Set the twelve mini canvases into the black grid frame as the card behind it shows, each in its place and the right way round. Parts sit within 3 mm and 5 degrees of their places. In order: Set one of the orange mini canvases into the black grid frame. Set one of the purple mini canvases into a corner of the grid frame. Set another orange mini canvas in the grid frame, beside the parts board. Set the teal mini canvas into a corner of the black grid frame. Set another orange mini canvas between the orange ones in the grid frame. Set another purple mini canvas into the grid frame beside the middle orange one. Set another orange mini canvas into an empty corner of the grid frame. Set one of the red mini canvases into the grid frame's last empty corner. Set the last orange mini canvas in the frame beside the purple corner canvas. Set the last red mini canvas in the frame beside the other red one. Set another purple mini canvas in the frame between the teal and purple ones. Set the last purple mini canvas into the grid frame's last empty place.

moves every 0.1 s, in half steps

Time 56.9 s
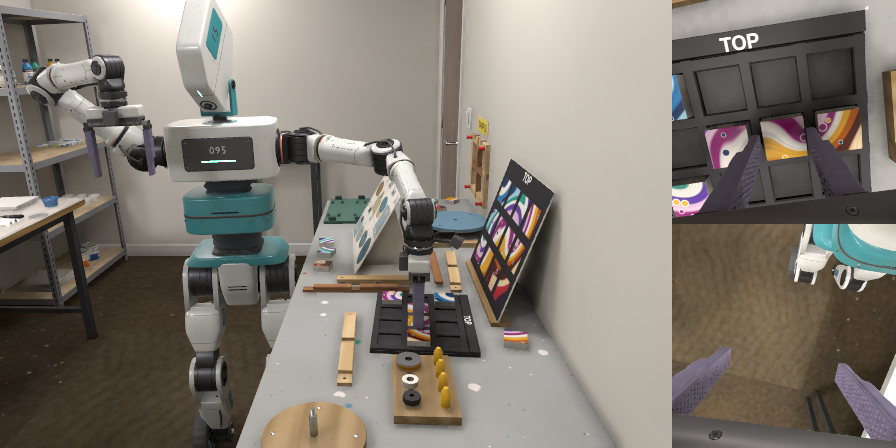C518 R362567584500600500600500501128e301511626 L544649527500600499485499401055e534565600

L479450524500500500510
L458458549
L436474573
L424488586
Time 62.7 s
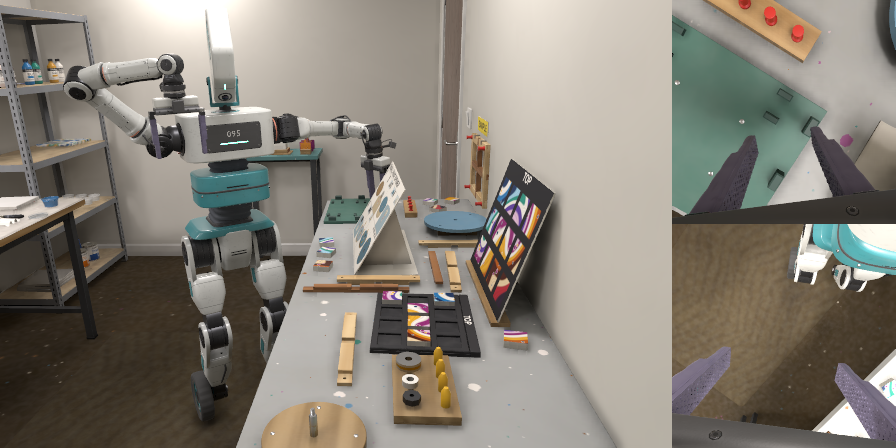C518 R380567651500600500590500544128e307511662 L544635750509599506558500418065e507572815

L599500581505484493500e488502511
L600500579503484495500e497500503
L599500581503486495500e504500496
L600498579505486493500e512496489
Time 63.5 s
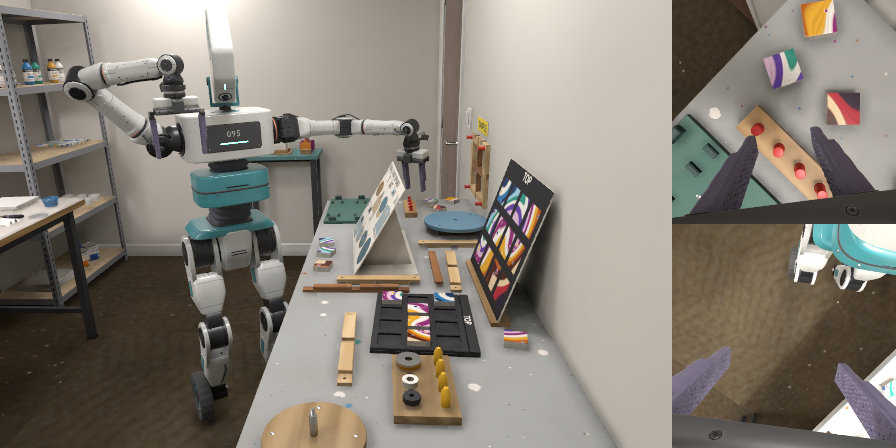C518 R380567651500600500590500544128e307511662 L583635784512598513574500432065e511570811

L594512572507486493500
L577526560505486493500
L557534543505486493500
L534532523506486495500
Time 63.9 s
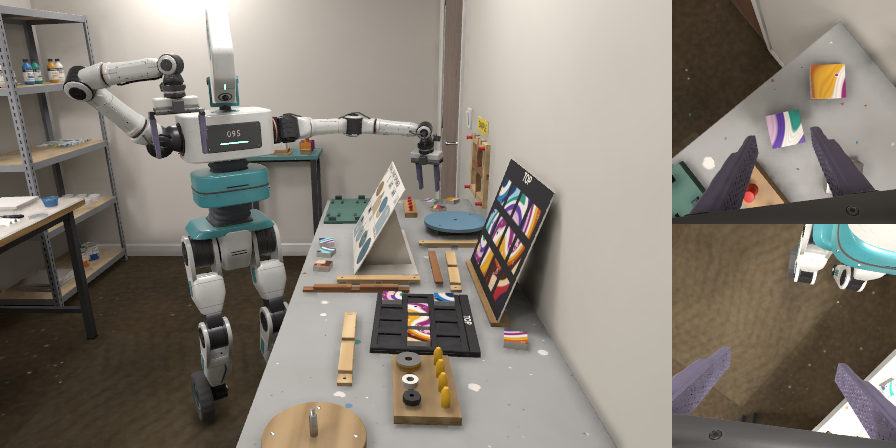C518 R381567651500600500590500544128e307511662 L602641800512598518581501442065e519567800

L515524505506488495500
L506514498
hold
L501500499
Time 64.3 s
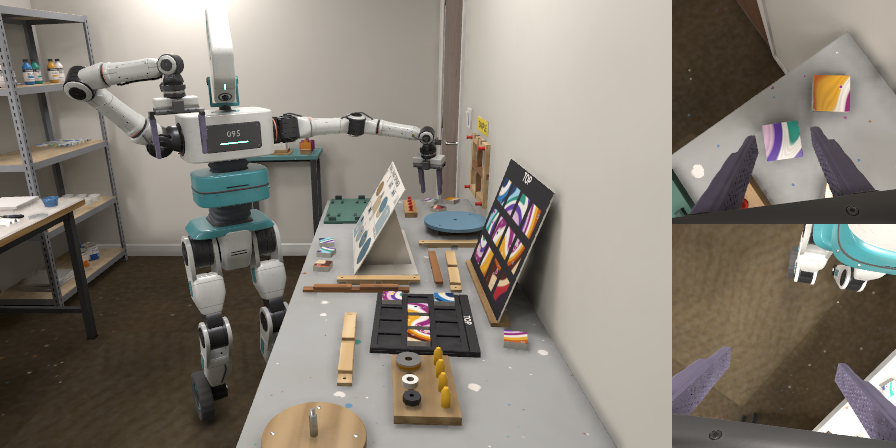C518 R380567651500600500590500544128e307511662 L603644801513597522584500446065e521567797

hold
L500502500500498500496
L500514503
L497528505501498499500
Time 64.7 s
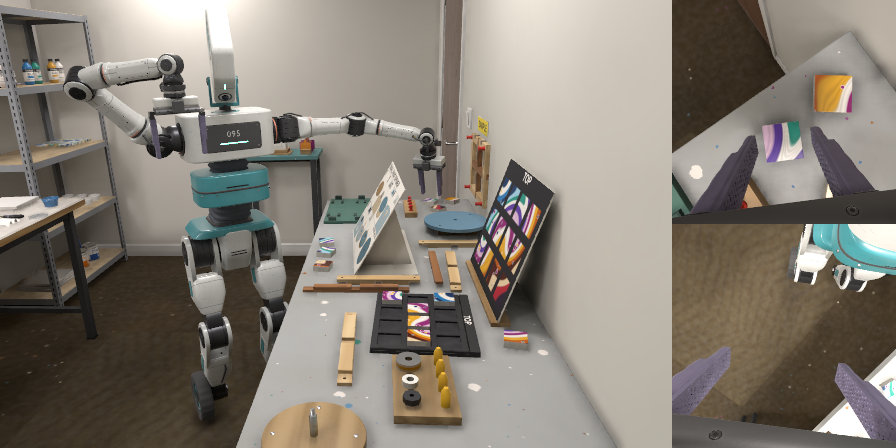C518 R380567651500600500590500544128e307511662 L603645801513597522585500447065e521567797

L497536505
L498538504
L500528500497500500484
L500516500
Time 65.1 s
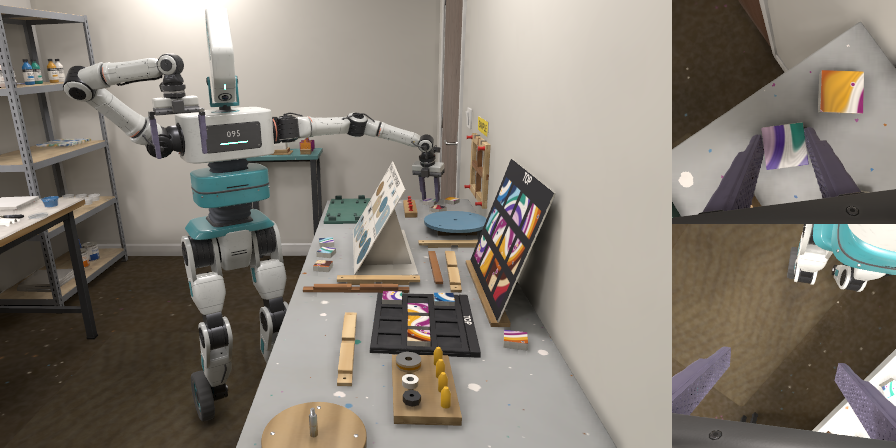C518 R380567651500600500590500544128e307511662 L603652802514597522585500448050e522567795

hold
hold
L500508500500500500495
hold
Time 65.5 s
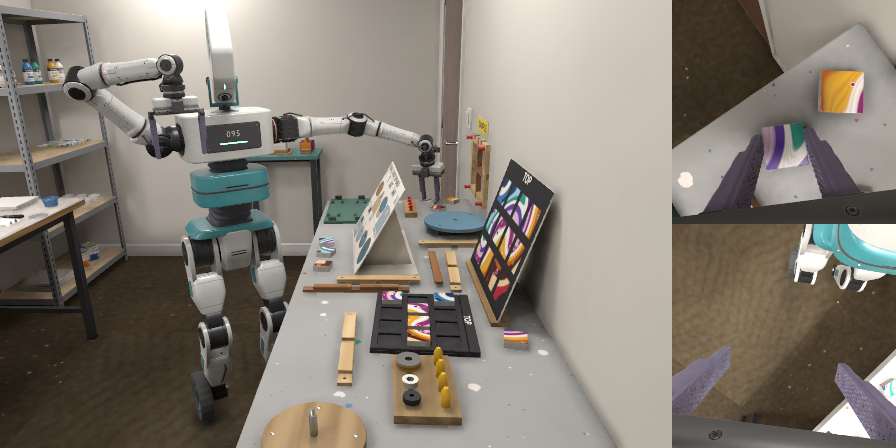C518 R380567651500600500590500544128e307511662 L603652802514596522585499448050e522567795

hold
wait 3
L500498500
L499484499
L498456494
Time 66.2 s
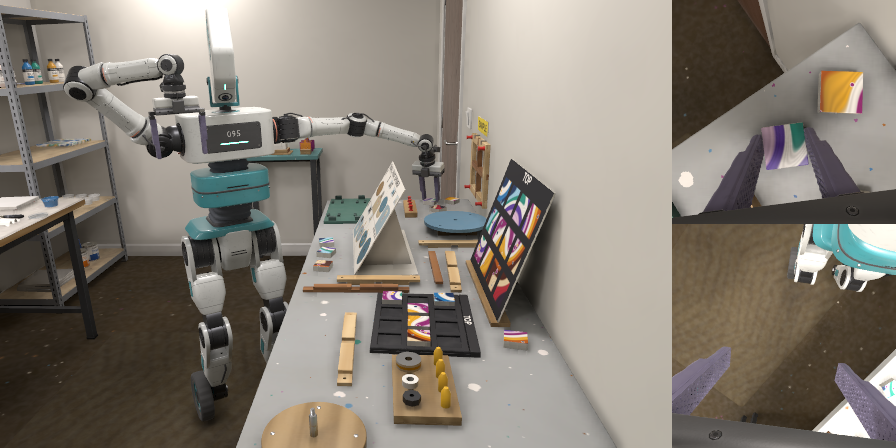C518 R381567651500600500590500544128e307511662 L603651802514597522585499448050e521567797

L495434483500502500500
L487430453499512501500
L479440419496522504500
L472456394495532507500
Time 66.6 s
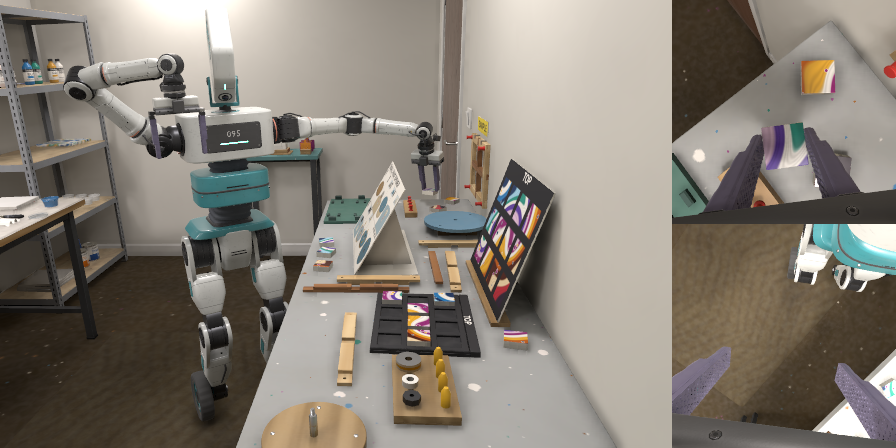C518 R380567651500600500590500544128e307511662 L600637792515597519580499440050e518566801

L467472382494540508500e500504497
L467484379493542507500e505506490
L466490380494542508500
L465494379494542508500
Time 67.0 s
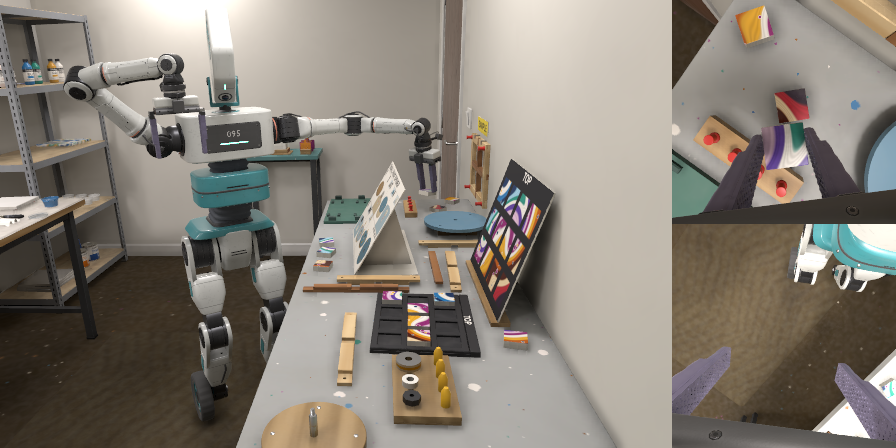C518 R380567651500600500590500544128e307511662 L594633769515598511562500421050e520567799

L463494377495542510500
L466492378494542511500
L466492378495540510500
L464492382495540510500
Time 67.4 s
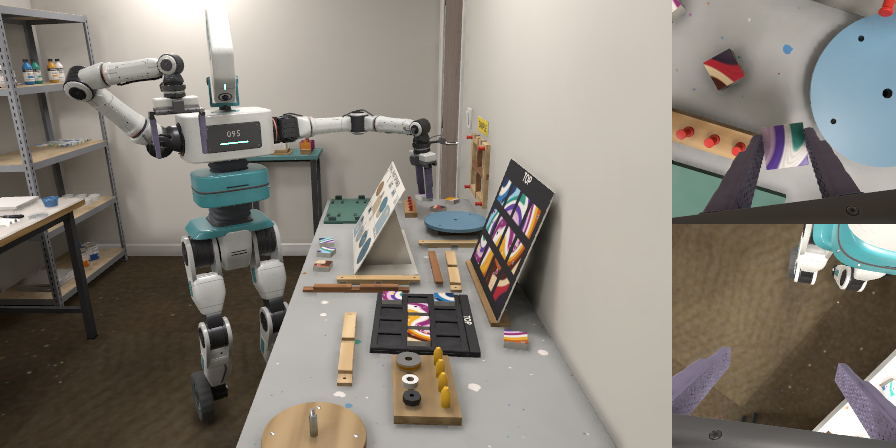C518 R381567651500600500590500544128e307511662 L586631739510599504531500405050e525564790

L464492387497542508500
L470494403498542510500
L476496422498540510500
L485496447500534508500
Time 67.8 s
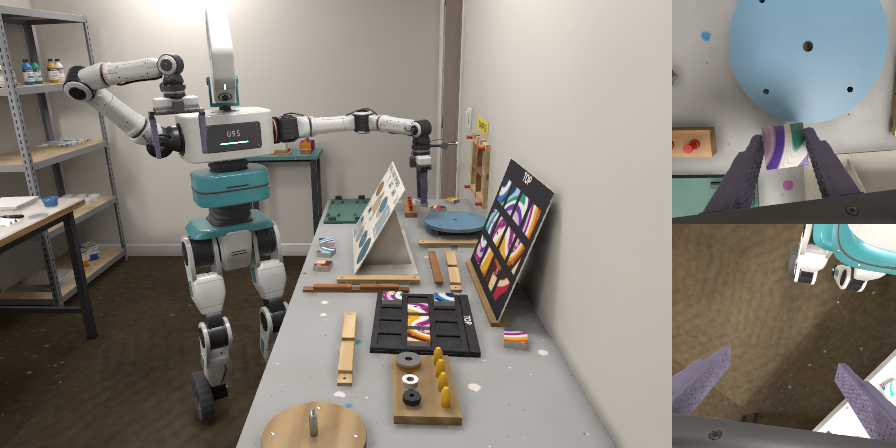C518 R380567651500600500590500544128e307511662 L579630718503600500499500400050e529561776

L491496468500526506500
L495498486500514503500
L499500496499504501500
hold
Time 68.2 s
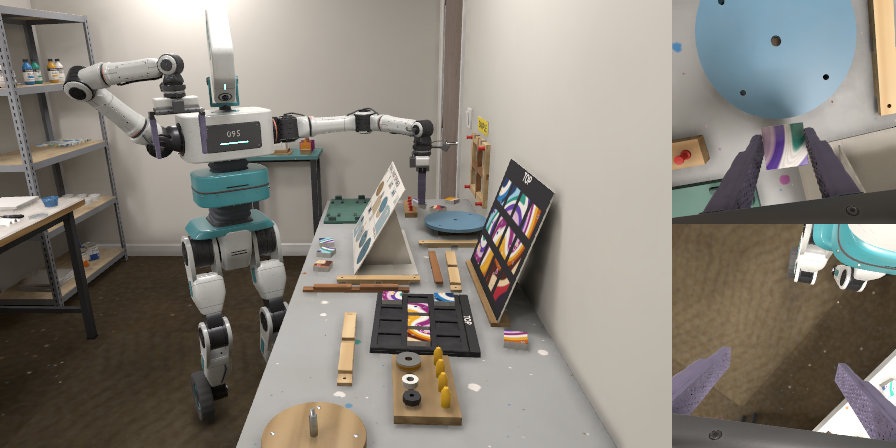C518 R380567651500600500590500544128e307511662 L577629714500600500487500401050e530561772

hold
B501500499
B508500494
B520500485
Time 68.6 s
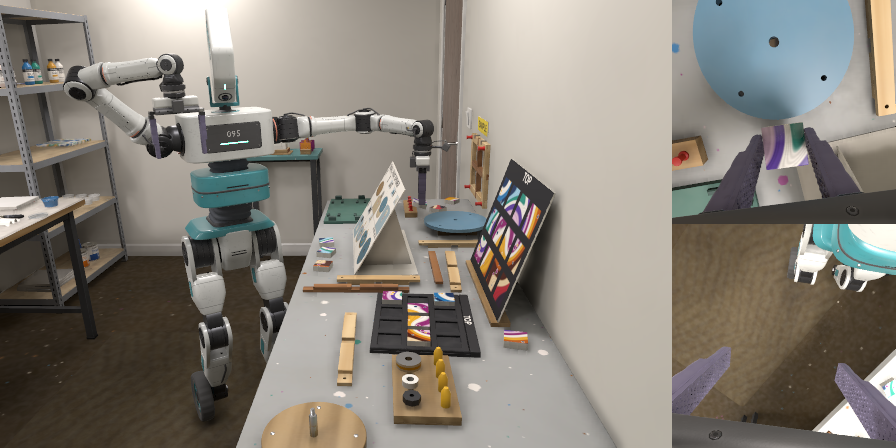C518 R380567650500600500590500544128e307511662 L578629712500600499487499401050e530561771

B533499475
L499502493 B545498466
R499502496 B554498459
L499500496 B560498454
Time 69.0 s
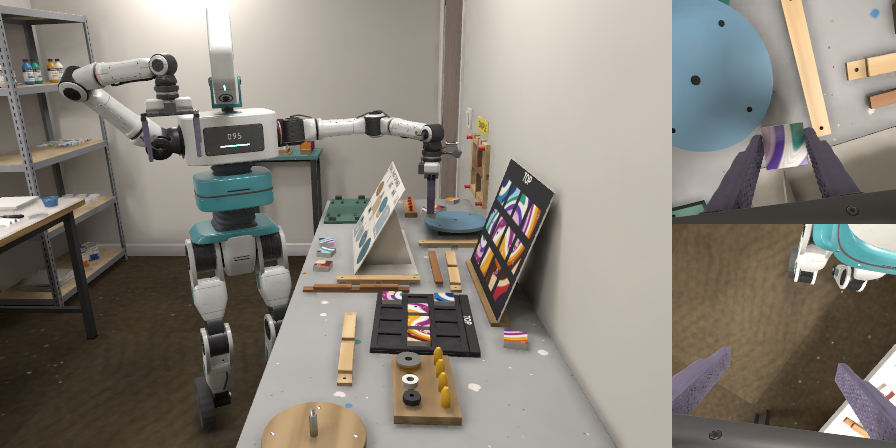C518 R379567635500600500594500535128e307511654 L581629677500600499477499403050e540561741

B561498453
B559497454
B553498458
B545498465
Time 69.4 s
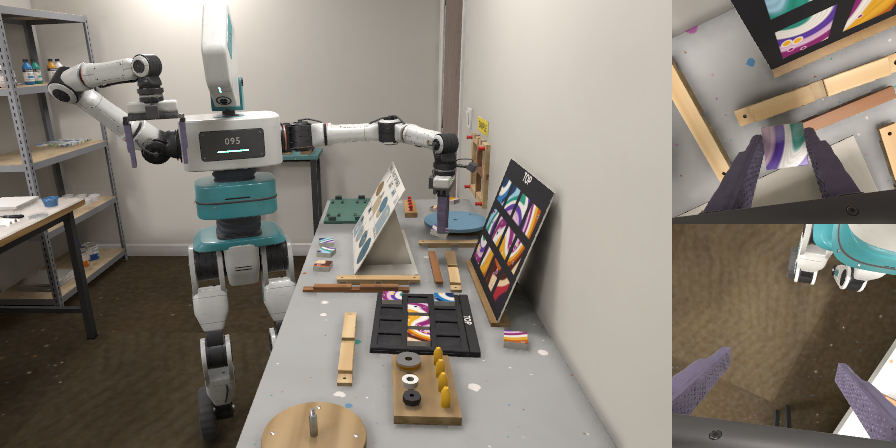C518 R374568614500600500598500522128e305511643 L580630627500600500464500407050e548561696

L501498504499500499500 B534499474
B521499484
R501498504 L502498506 B509500493
B508500495
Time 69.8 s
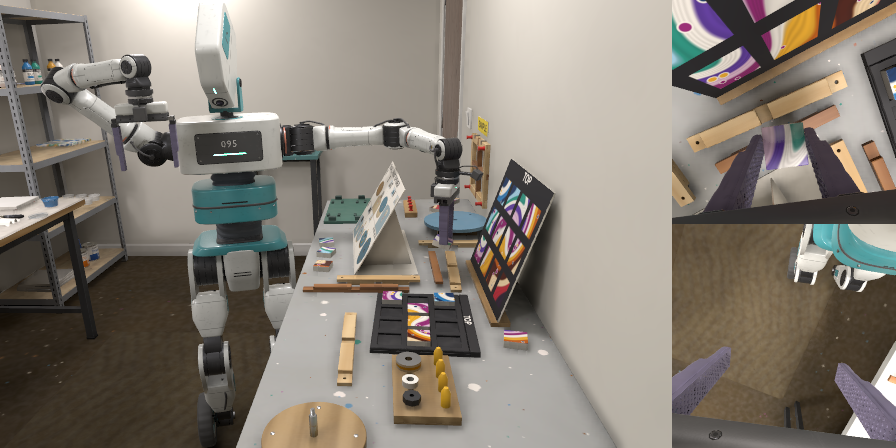C518 R371568605500600500599500516128e304511638 L578630608500600500459500409050e549561678

L500500503 B519500490
B534500482
B547499476
B556499471
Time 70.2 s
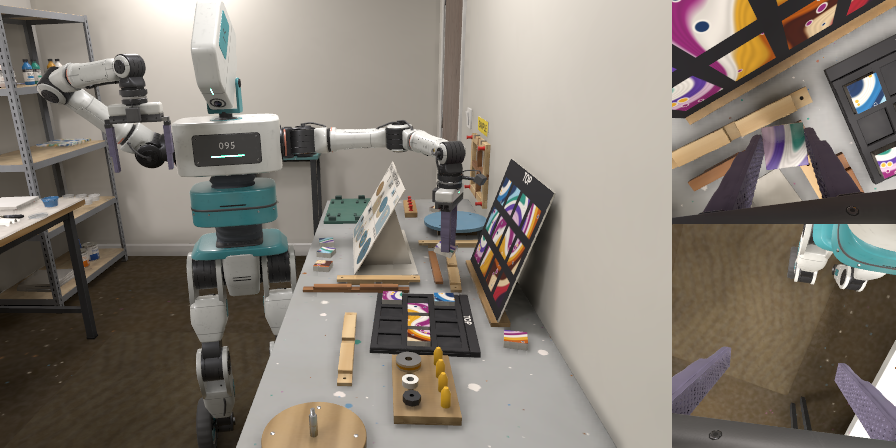C518 R369567595500600500599500511128e304511631 L575630588500600499454499411050e551561660

L499500499 B561498469
B561498469
B558498470
R499500501 B552499473
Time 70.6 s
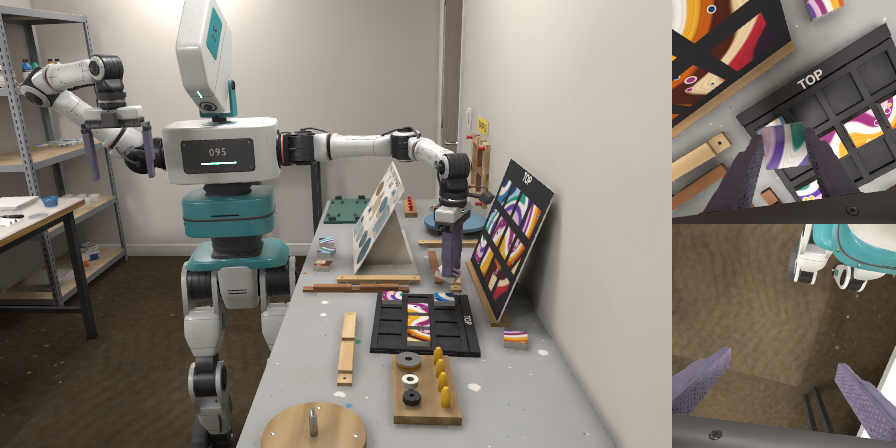C518 R364567576500600500600500503128e302511615 L569630551500600500447500415050e550561620

B542499478
B530500484
L501498504 B517500491
hold
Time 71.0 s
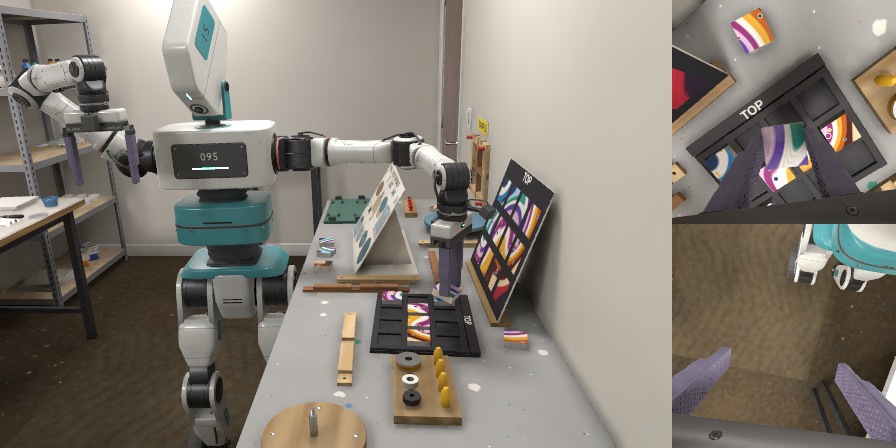C518 R359568561500600500600500497128e300511607 L562630524500600500442500419050e548561599

hold
hold
hold
hold
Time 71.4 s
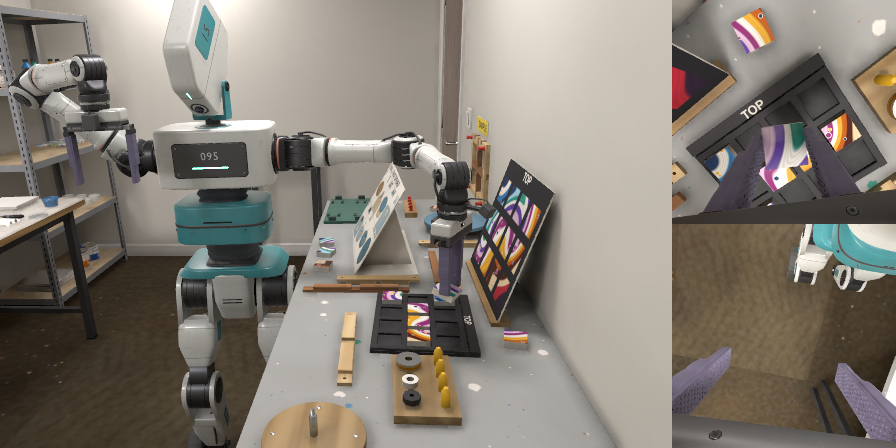C518 R359567562500600500600500497128e300511607 L562630525500600499442500419050e548561599

hold
hold
L496502498499490499500
L493508498499476499500
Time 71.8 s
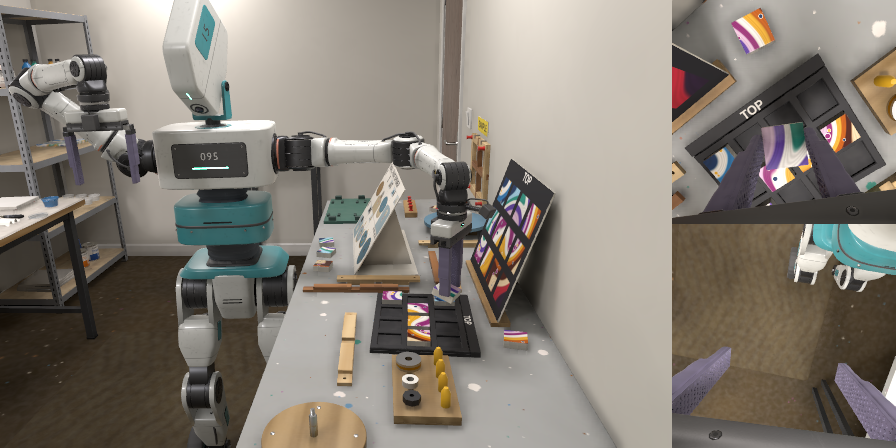C518 R359567562500600500600500497128e300511607 L562630525500600499443500418050e548561599

L496514498499456496500
L500516500498440494500
L501518499498432491500
L501518501499430490500
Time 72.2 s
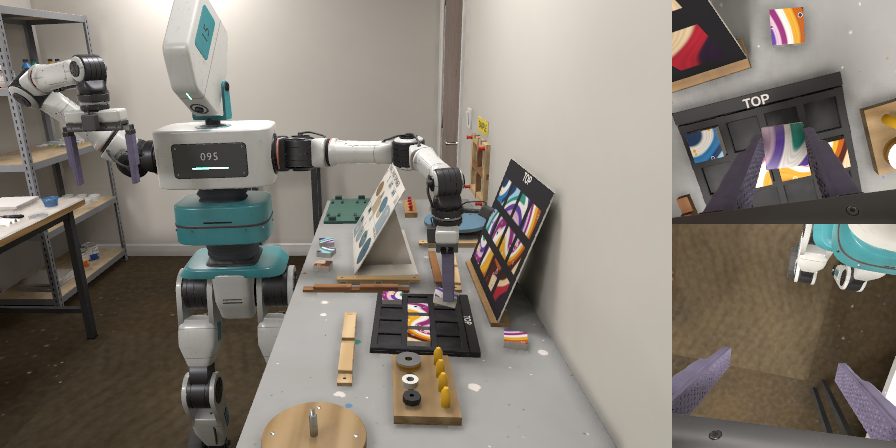C518 R359567562500600500600500497128e300511607 L562633524505600499476500403050e549562600

L501518501500430492500
L501518501500430492500
L503520503503430492500
L501520504503430492500
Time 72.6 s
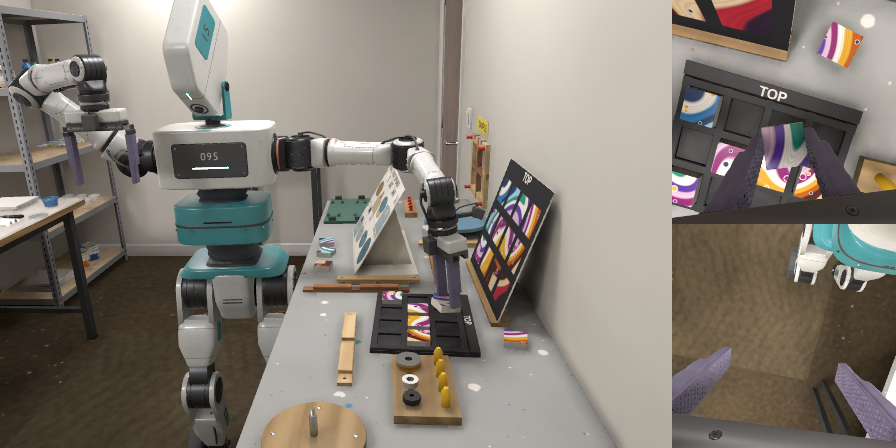C518 R359567562500600500600500497128e300511607 L562637525512599504534500406050e548563597

L501518504505430493500e488498471
L500518506505430493500e485498468
L498518504506430495500e482502465
L498518504507430493500e481506461
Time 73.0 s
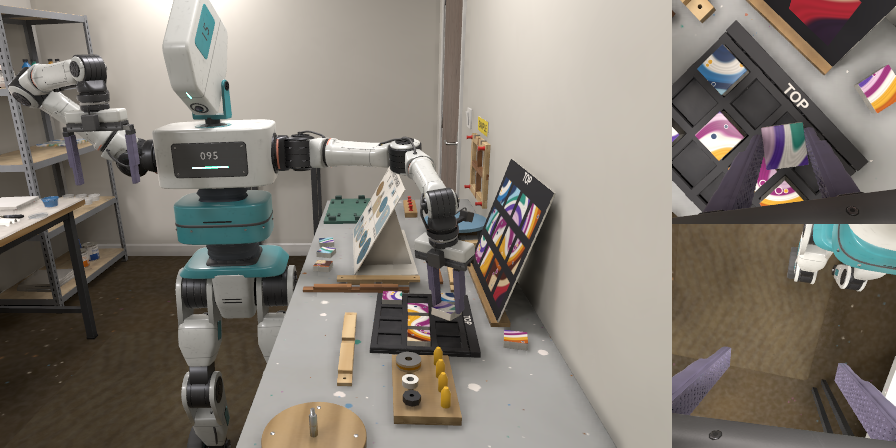C518 R359567562500600500600500497128e300511607 L562642526512598515577500436050e545563590

L497516503509430495500
L497518503507436496500
L497518503506450498500
L499514501504468499500
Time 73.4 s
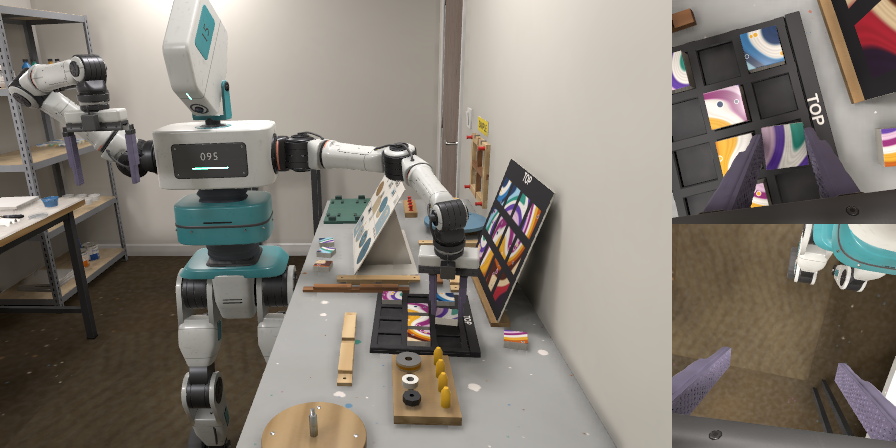C518 R359567562500600500600500497128e300511607 L561645526506597525598500478050e540565582

L499508501501484499500
hold
hold
hold
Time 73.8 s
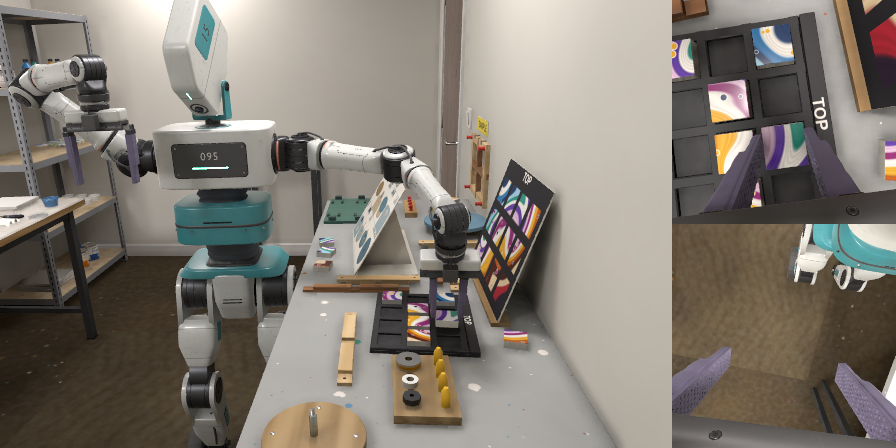C518 R359567562500600500600500497128e300511607 L561646527504597526599500485050e540566581

L503506497
L504512496500500503500
L503516497
L500518500500500500510
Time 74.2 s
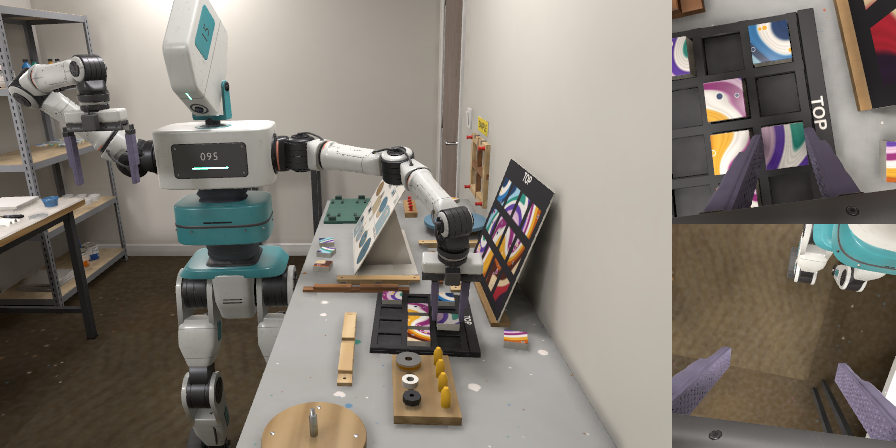C518 R359567562500600500600500497128e300511607 L562649526503597526599501485050e539567579

L499514499499500499505
L500508500
L500502500500500500500
hold
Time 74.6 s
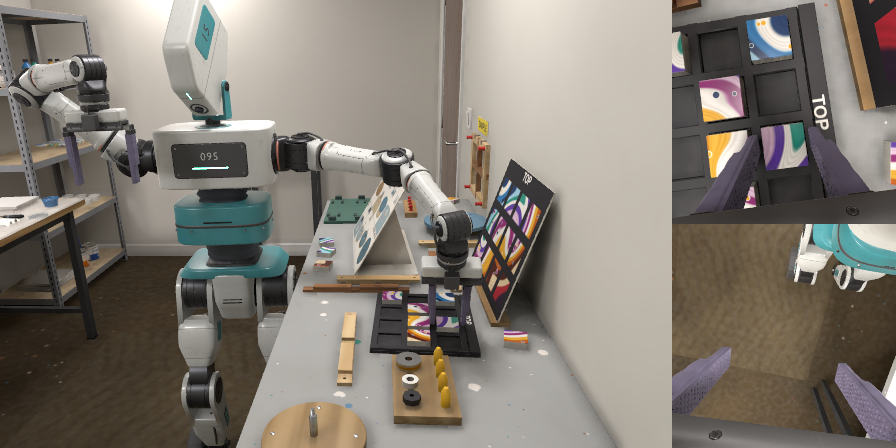C518 R359567562500600500600500497128e300511607 L562651526504597525599500485060e539568579

hold
hold
hold
L500490500
L501476499
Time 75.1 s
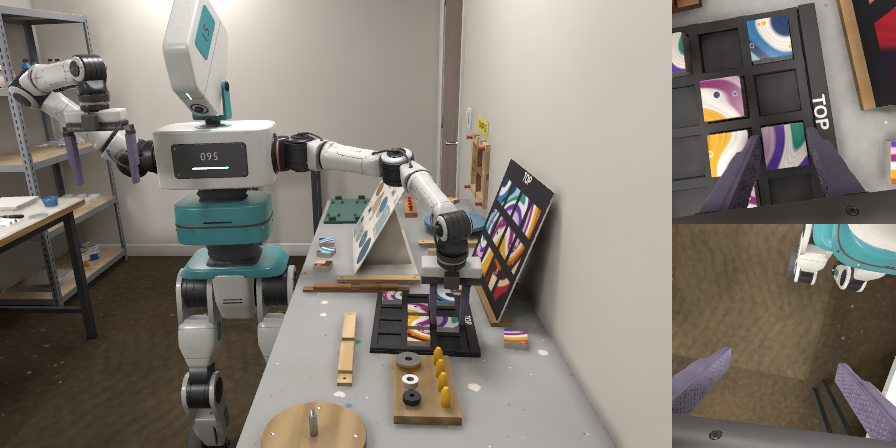C518 R359567562500600500600500497128e300511607 L562650526503597525599500485055e539567579

L504464499
L510458496500502500515
L526466490501514499500
L541478483504530499500
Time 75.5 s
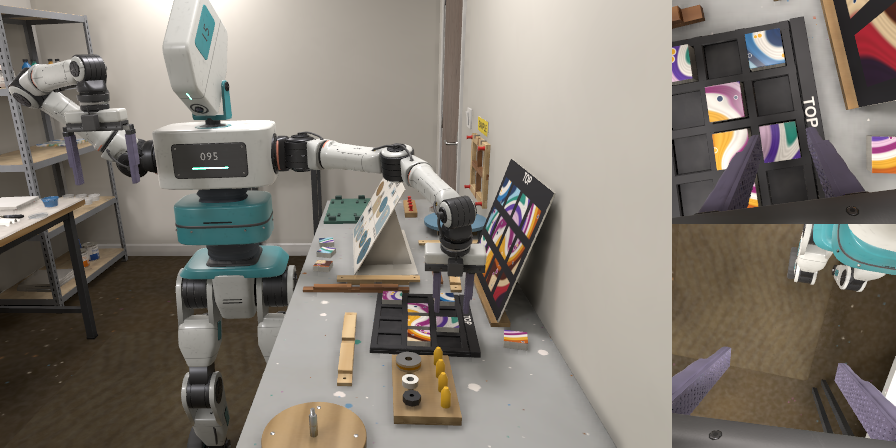C518 R359567562500600500600500497128e300511607 L565642525505597525598500481063e538565579

L549488480506552498500
L552494480507570496500
L554496479506580495500
L555498475506582495500
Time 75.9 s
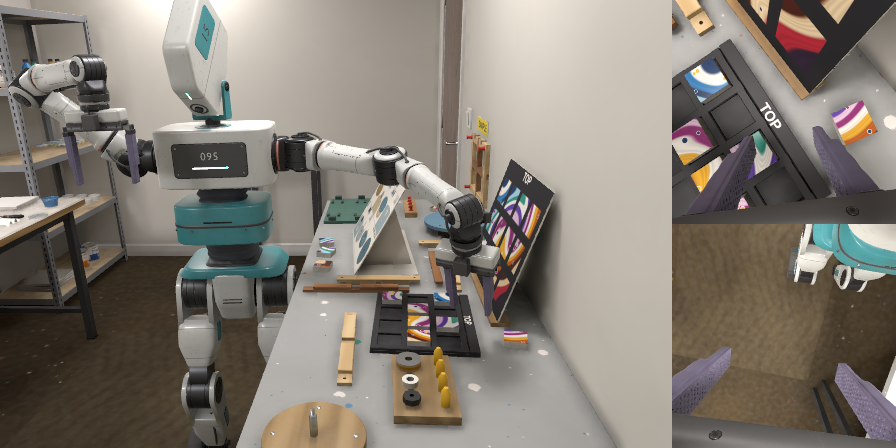C518 R359567562500600500600500497128e300511607 L574640521516595525583501444070e534565573

L557500474505582493500
L554500473503584492500
L554500473502584490500
L553502472500582492500
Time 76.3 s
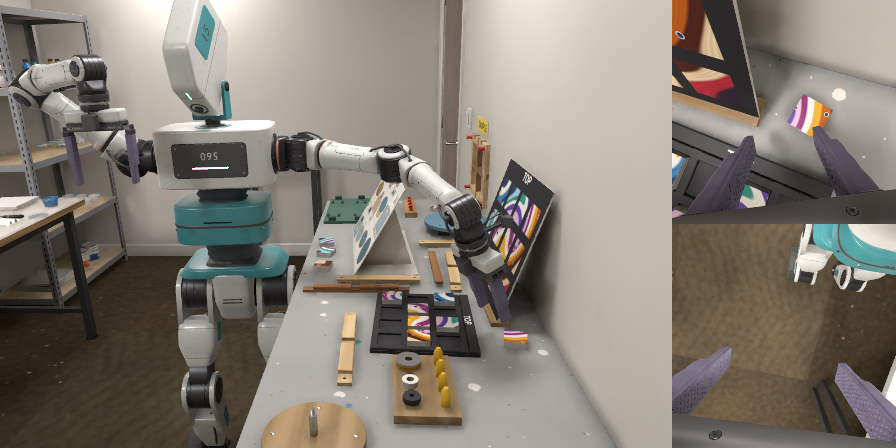C518 R359567562500600500600500497128e300511607 L587640515535593510527500404070e538564577

L548506470500580492500
L544510471499572493500
L531516481498554494500
L515518490499534496500
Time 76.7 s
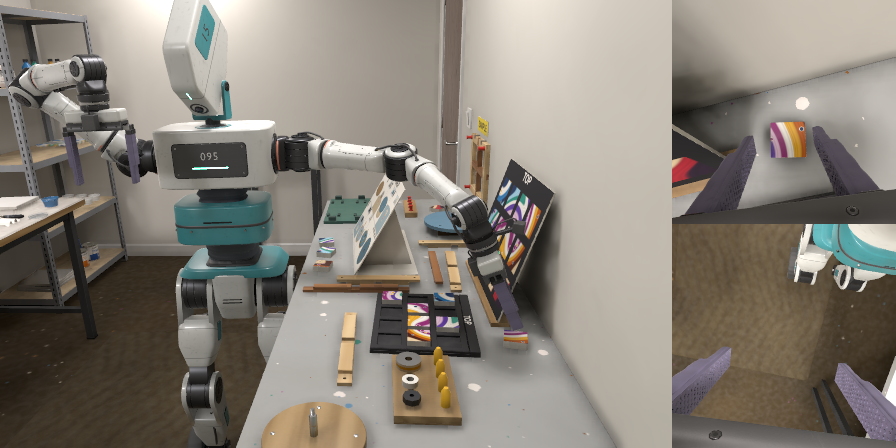C518 R359567562500600500600500497128e300511607 L596641510540591492479500402070e542566585

L503512495500516497500
hold
hold
L501500501500500500500
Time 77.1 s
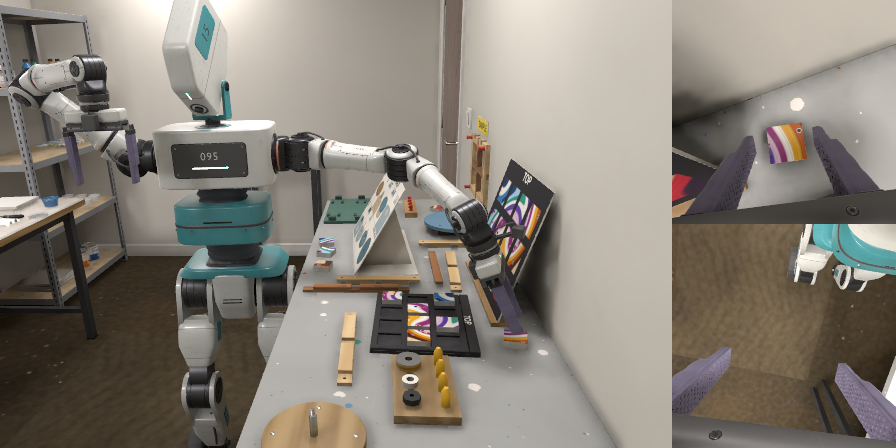C518 R359567562500600500600500497128e300511607 L597644509541590487469501405070e543566586

hold
L499502501
L497514500499500501500e500496500
L497526500
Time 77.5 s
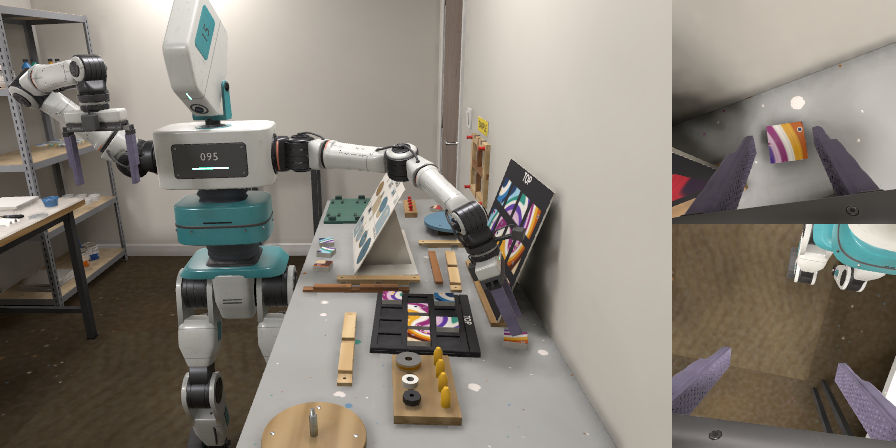C518 R359567562500600500600500497128e300511607 L597646509540591487468500405070e543566586

L496534498
L497538500500500500475
L500530500
L500516500
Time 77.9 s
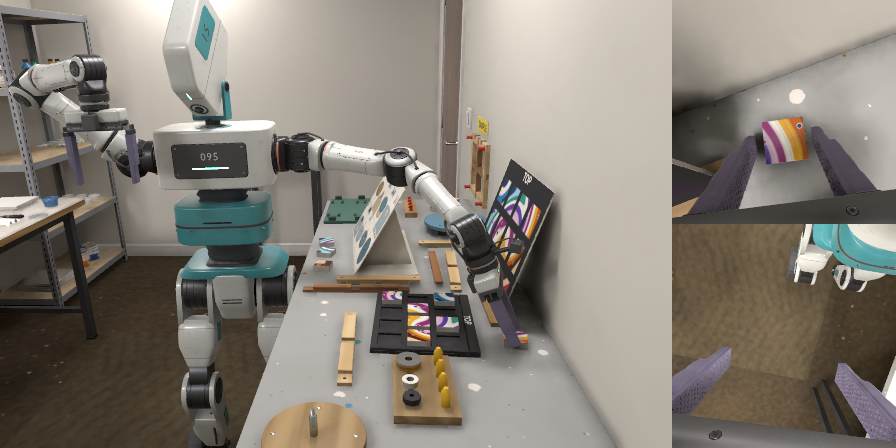C518 R359567562500600500600500497128e300511607 L596653509540591487468500405056e542568584

L500506500
hold
hold
L500502500500500500495
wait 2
L500492500
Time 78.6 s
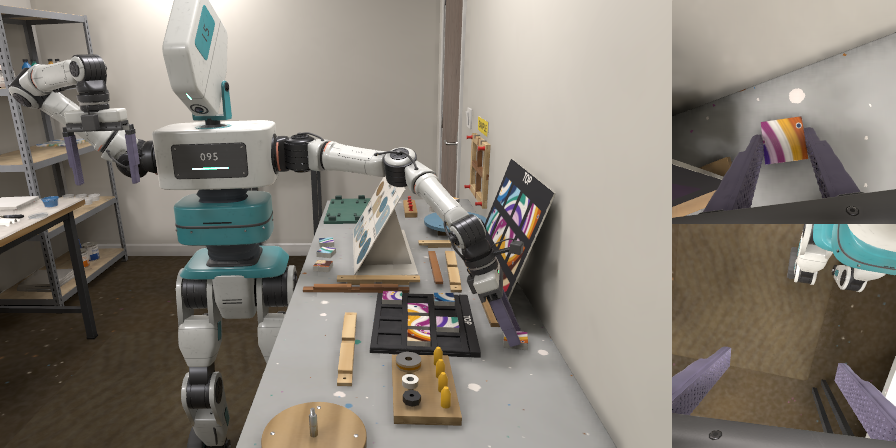C518 R359567562500600500600500497128e300511607 L596653509540591487468500405050e541569584

L499478501
L494452500
L486436499
L458440498500498500500
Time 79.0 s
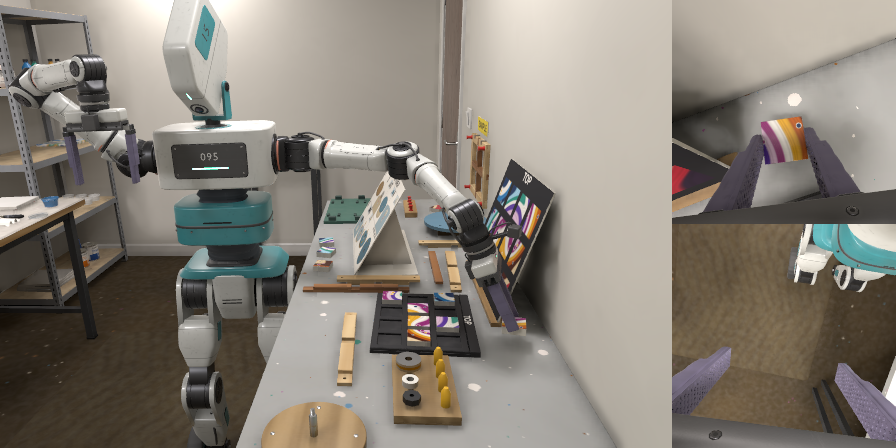C518 R359567562500600500600500497128e300511607 L594642509540590486468500405050e543565587

L428454497500492500500
L409474498500490500500
L404490497501490501500
L404504497501490501500
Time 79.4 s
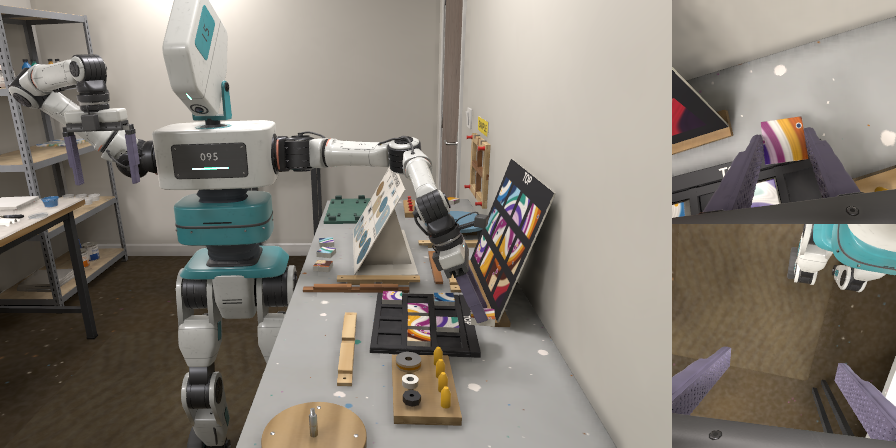C518 R359567562500600500600500497128e300511607 L574637508541590489475500403050e545562590

L405512496501492501500
L421530498501492501500e489500478
L442542498501490501500e486504472
L467540500500490500500e489508478
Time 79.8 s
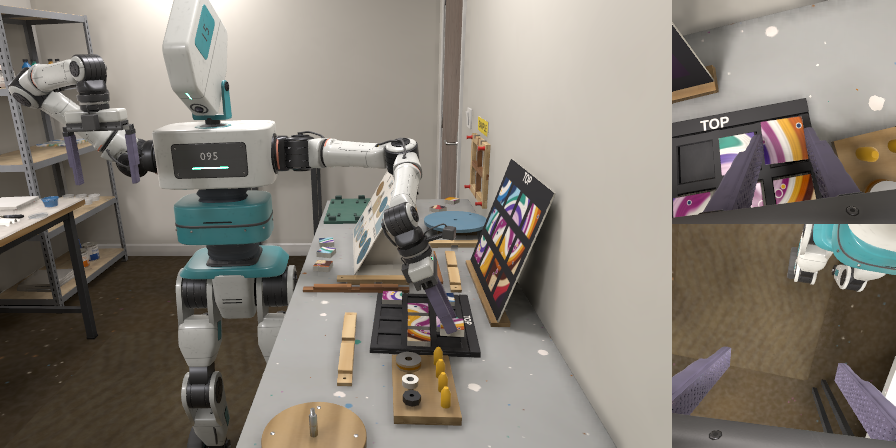C518 R359567562500600500600500497128e300511607 L559644508542590492482500402050e542562585

L489530499499492501500e492508485
L499516501
hold
hold
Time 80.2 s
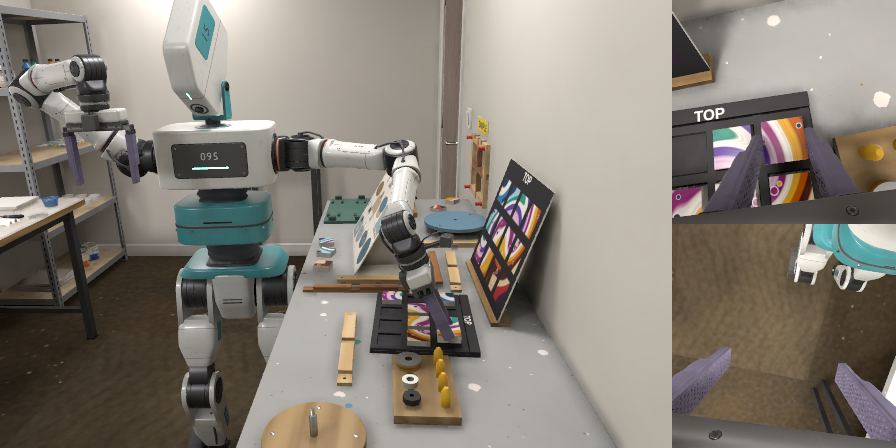C518 R359567562500600500600500497128e300511607 L559647508542591493485499401050e542563584

hold
L503504500501500499500
L503510500501498499500
L501516499
L500518500500500500510
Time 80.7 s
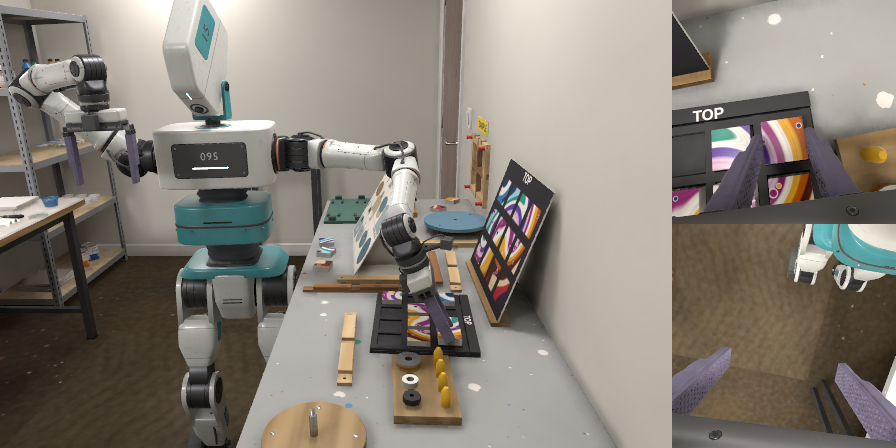C518 R359567562500600500600500497128e300511607 L559649508542590494485500401050e541564583

L500514500500500500505
L500508500
hold
hold
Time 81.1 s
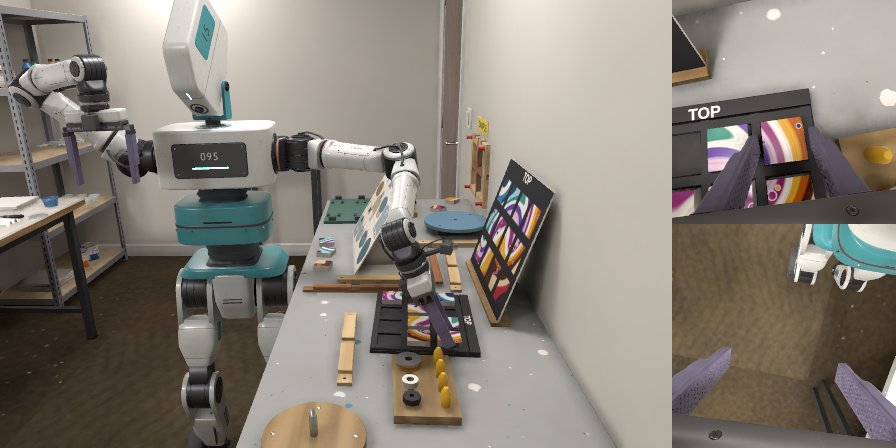C518 R359567562500600500600500497128e300511607 L559651508542590494485500401060e541565582

hold
hold
hold
L500492500
L500484500
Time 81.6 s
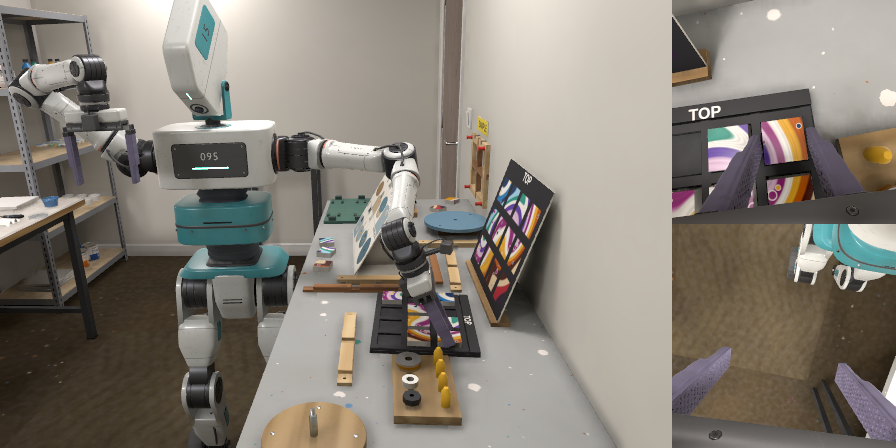C518 R359567562500600500600500497128e300511607 L559650508542590494485500401055e541564582

L500478500
L500478500
L500478500
L500476500501504501515
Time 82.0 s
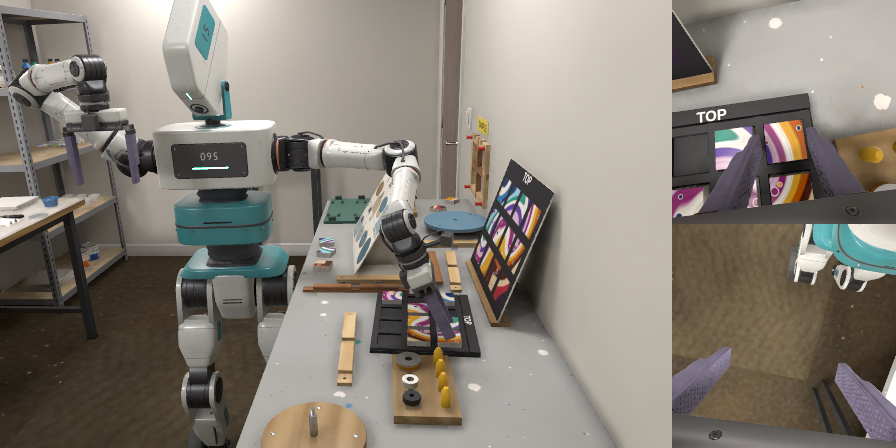C518 R359567562500600500600500497128e300511607 L559645508542590494485500401055e541563584

L497476497504514510500
L493478498504528520500
L492478500508542527500
L489478499512552532500
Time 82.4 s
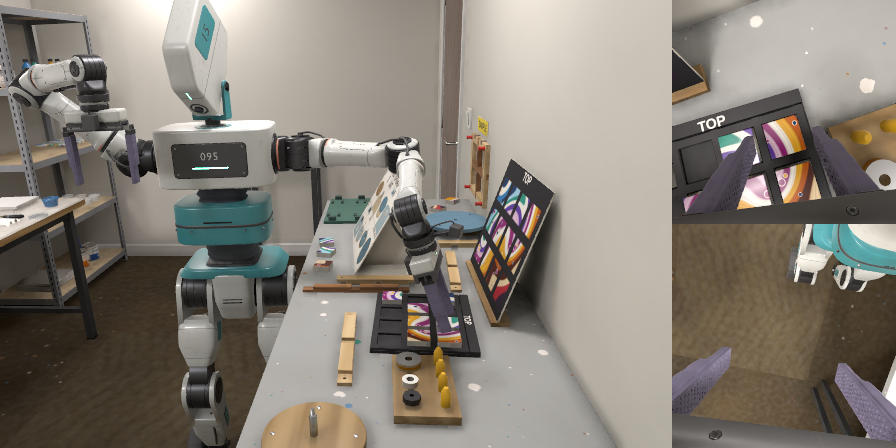C518 R359567562500600500600500497128e300511607 L558640508528595491466501406070e544562588

L490480501518556535500
L491480502519554534500
L491480502516542524500
L494482502512528513500
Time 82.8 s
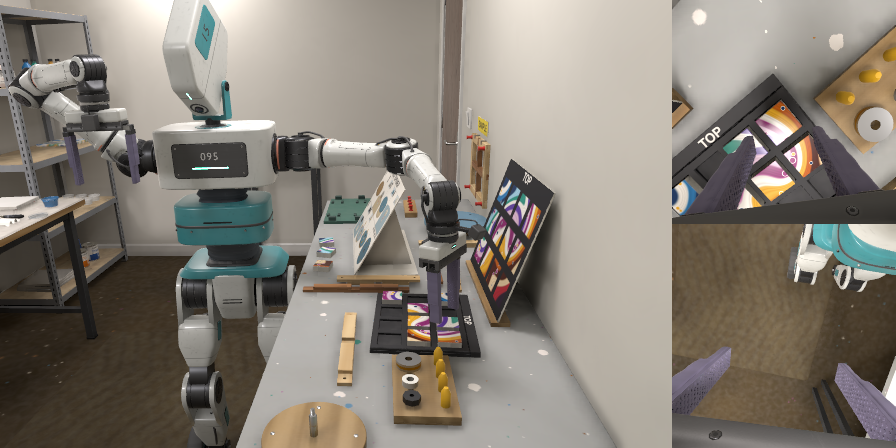C518 R359567562500600500600500497128e300511607 L556636508504600496436500423070e542561584

L497488503505516506500
L499496501501506501500
hold
hold
B499500501
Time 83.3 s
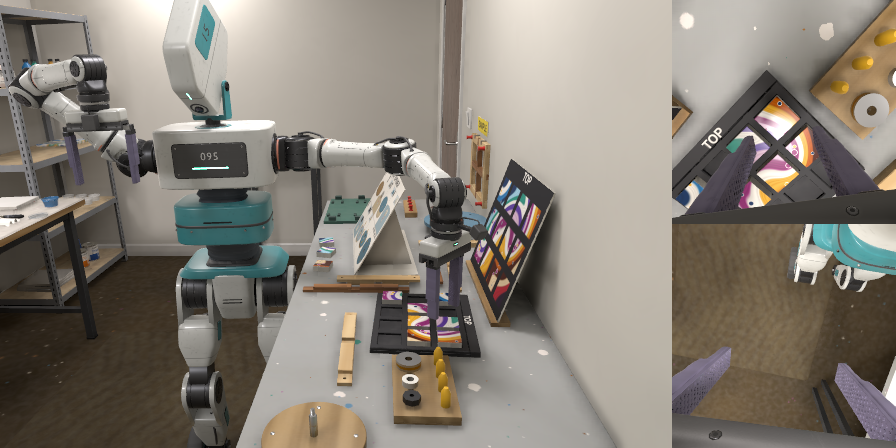C518 R359567562500600500600500497128e300511607 L555634508500600500429500430070e541561582

B494500505
B485500512
B475500521
L504498504 B465499530
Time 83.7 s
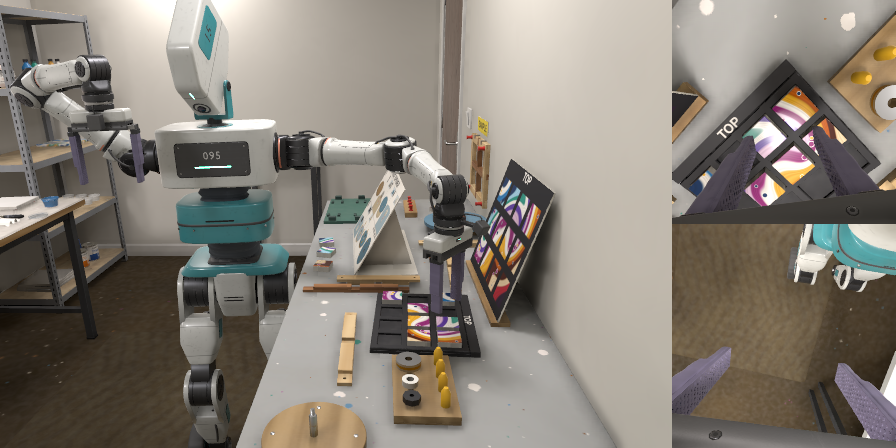C518 R361568564500600500600500499128e301511609 L558634516500600500431501428070e542561592

B455498538
R501500501 B448498544
B442498549
L500500503 B437497553
